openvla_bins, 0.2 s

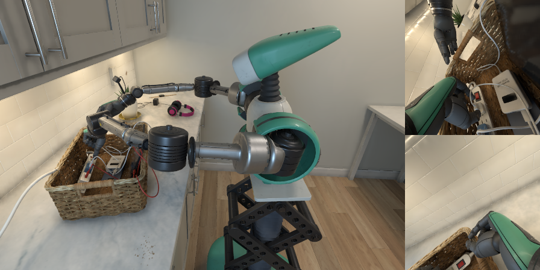R -467 -58 998, -32 80 -51, -86 -2 52, 0, tips 15 38 124, 16 56 125, 6 44 74, -10 40 66, -21 39 60. L -426 74 900, -36 87 35, 33 47 -82, 13, tips 15 -27 124, 15 -67 126, 6 -43 74, -10 -40 66, -21 -39 60. Base. Camera 1494, 1 -88 -47

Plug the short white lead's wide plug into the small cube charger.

128 128 128 128 128 128 12 128 128 128 128 129 128 128 128 128 128 128 128 128 128 128 130 125 127 128 128 128 35 128 128 128 128 128 128 128 128 128 128 128 128 128 128 128 128 128 128
